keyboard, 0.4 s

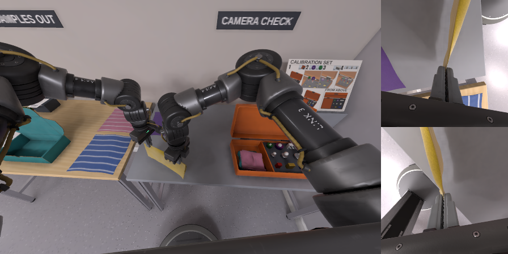R -50 511 285, 0 100 0, 50 0 86, 2. L -205 511 375, 0 100 0, -50 0 -86, 2. Base. Head -5 46. Camera 660, 0 72 69, 100 0 0

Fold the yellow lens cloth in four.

R> x2 L> x1
